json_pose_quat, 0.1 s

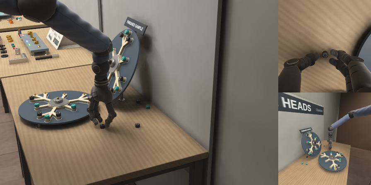R 535 -709 36, 0 3 -100, -1 100 3, 31, tips 0 -27 177, 15 26 178, -15 26 178. Base. Camera -594 -1781 822, 73 56 -39, 60 -80 -2
{"arm": {"position": [0.535, -0.709, 0.036], "rotation": [0.001, 0.006, -1.000, -0.017], "gripper": 0.031, "thumb": [0.000, -0.027, 0.177], "index": [0.015, 0.026, 0.178], "middle": [-0.015, 0.026, 0.178]}, "base": [0.000, 0.000, 0.000]}

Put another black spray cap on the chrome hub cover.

{"arm": {"position": [0.534, -0.709, 0.020], "rotation": [-0.001, 0.006, -1.000, -0.017]}}
